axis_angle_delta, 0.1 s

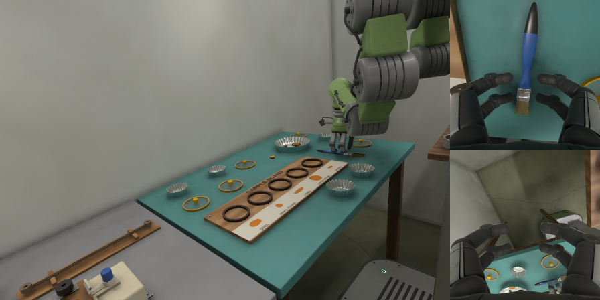R 338 -522 165, -1 -3 -100, -96 29 0, 46, tips 18 -31 131, 18 31 130, -18 31 131, -18 -31 131. L 305 -101 15, 0 0 -100, 13 -99 0, 35, tips 18 26 131, 18 -26 130, -18 -27 131, -18 26 131. Base. Camera -169 890 413, 75 -59 -30, -65 -74 -15

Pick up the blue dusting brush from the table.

right position: 0.0 0.0 0.0; thumb: 0.0 0.0 0.0; index: 0.0 0.0 0.0; middle: 0.0 0.0 0.0; ring: 0.0 0.0 0.0
left position: 0.0 0.0 2.9; rotation: 0.90 0.44 0.03 0.1; gripper: 3.5; thumb: 0.0 0.0 -0.1; index: 0.0 0.1 0.0; middle: 0.0 0.0 0.0; ring: 0.0 0.0 0.0
base: 0.0 0.0 0.0
